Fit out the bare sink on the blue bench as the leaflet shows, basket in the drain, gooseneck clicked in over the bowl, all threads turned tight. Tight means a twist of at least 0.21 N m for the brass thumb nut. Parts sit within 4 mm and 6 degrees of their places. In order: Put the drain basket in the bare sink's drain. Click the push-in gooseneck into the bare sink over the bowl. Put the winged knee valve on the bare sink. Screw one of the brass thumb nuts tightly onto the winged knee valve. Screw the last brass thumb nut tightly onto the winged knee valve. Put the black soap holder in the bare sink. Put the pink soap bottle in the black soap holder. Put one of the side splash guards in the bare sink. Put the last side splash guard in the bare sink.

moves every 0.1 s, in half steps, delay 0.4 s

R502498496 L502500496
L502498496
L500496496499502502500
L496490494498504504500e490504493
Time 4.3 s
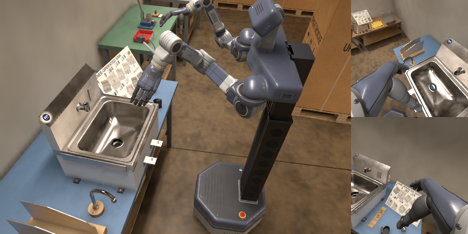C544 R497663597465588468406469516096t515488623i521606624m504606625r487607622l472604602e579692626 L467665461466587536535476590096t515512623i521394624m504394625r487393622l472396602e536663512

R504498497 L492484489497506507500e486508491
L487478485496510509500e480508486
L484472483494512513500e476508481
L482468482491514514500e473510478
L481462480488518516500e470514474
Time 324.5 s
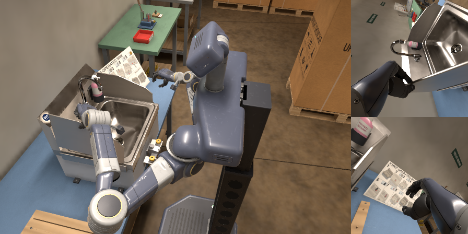C544 R477732565452582531431443544030t515524624i524569625m507569625r490540566l479539559e538745477 L411686432438578509503514401000t515463624i517452625m507455563r490457556l478458551e461658327

L496502503500502500500i508532480
L498504504
L499506502
L501504503
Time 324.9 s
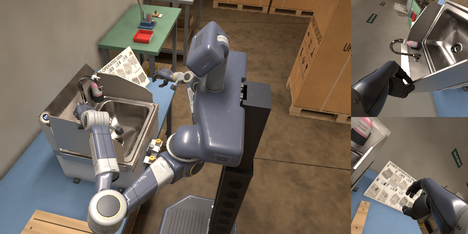C544 R477732565452582531431443544030t515524624i524569625m507569625r490540566l479539559e538745477 L410688432438578510502514401000t515463624i517452625m507455563r490457556l478458551e461659327

L504504502
L504506502
L504508500
L504508500
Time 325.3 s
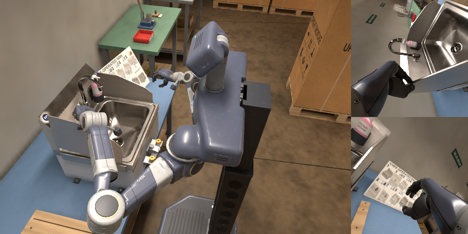C544 R477732565452582531431443544030t515524624i524569625m507569625r490540566l479539559e538745477 L408690433438578510502514401000t515463624i517452625m507455563r490457556l478458551e460660328

L504508500
L504508500
L504510500t511459476
L504510500
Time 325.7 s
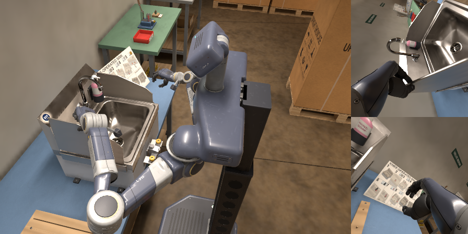C544 R477732565452582531431443544030t515524624i524569625m507569625r490540566l479539559e538745477 L408692433438578510502514401000t515463624i517452625m507455563r490457556l478458551e459662328

L504508500
L504506500498502499500
hold
hold
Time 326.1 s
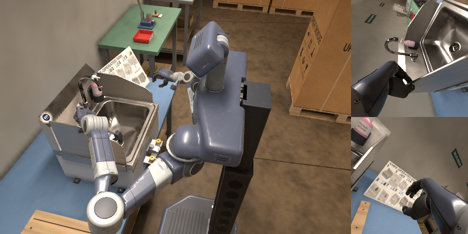C544 R477732565452582531431443544030t515524624i524569625m507569625r490540566l479539559e538745477 L408694433438578510502514401000t515462624i517452625m507455563r490457556l478458551e459663328

L506494496
L507482495e504486497
L503474495e504484497
L502468496e502484501
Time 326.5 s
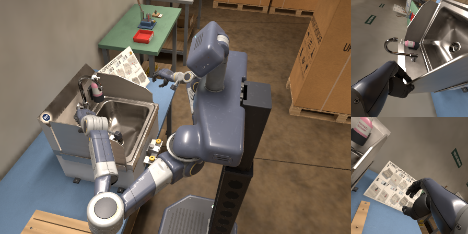C544 R477732565452582531431443544030t515524624i524569625m507569625r490540566l479539559e538745477 L408694434438577511501514401000t514462624i517451625m507455563r490457556l478458551e459664328

L504468497e502484501
L503472499e502486501
L503482499
L503492499
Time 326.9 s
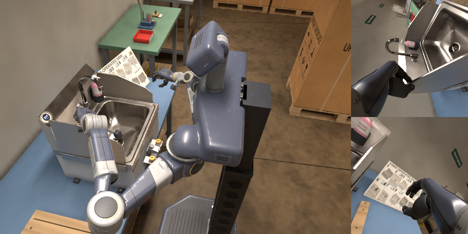C544 R477732565452582531431443544030t515524624i524569625m507569625r490540566l479539559e539744477 L408692433438578510501514401000t515462624i517451625m507455563r490457556l478458551e460662327

hold
hold
L504498497500502500500
L504498497500506500500
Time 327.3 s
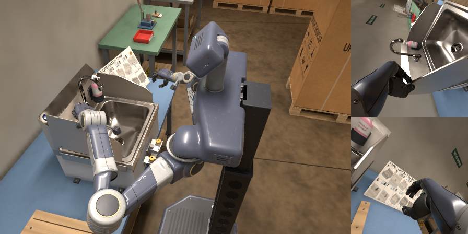C544 R477732565452582531431443544030t515524624i524569625m507569625r490540566l479539559e538745477 L408687433438578510501514401000t515462624i517451625m507455563r490457556l478458551e460659328

L504498497500508500500
L504498497500508500500
L503496499
hold
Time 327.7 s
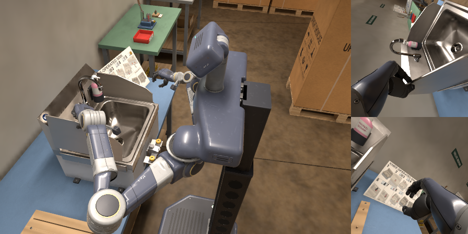C544 R477732565452582531431443544030t515524624i524569625m507569625r490540566l479539559e538745477 L408687432438578511500514401000t515462624i517451625m507455563r490457556l478458551e460659327

hold
hold
hold
L508498502500502500500
